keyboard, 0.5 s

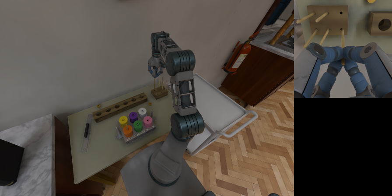R 62 535 692, 0 100 0, -96 0 28, 0, tips 0 -8 157, 9 0 157, 0 10 158, -10 0 157. Base. Camera 753, 0 76 65, 100 0 0

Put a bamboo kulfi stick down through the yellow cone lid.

> a66 r42 s99 j1 thumb 0 3 -2 index -3 0 -3 middle 0 -4 -5 ring 4 0 -4
